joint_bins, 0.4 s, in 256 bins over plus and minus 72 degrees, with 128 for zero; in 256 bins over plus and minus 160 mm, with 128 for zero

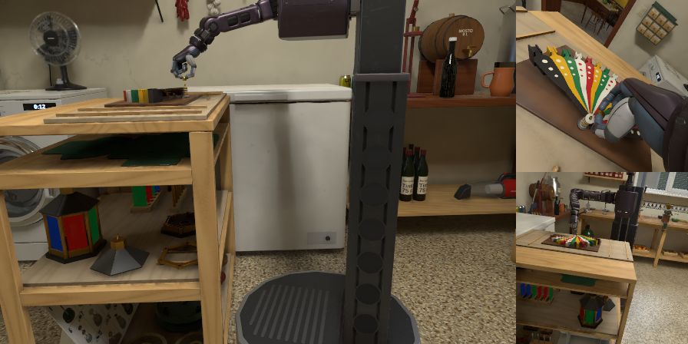R joints 90 69 -106 104 78 -37 29, 512 -250 913, -4 16 -99, 96 26 0, 4, tips 15 25 91, 15 46 93, 5 37 54, -9 36 48, -18 35 44. Torso joints 654. Base. Camera -64 952 944, 25 -93 -27, -97 -25 -2

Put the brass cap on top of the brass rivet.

128 128 128 128 128 128 128 0 128 128 128 128 128 128 128 128 128 128 128 128 128 128 128 128 128 128 128
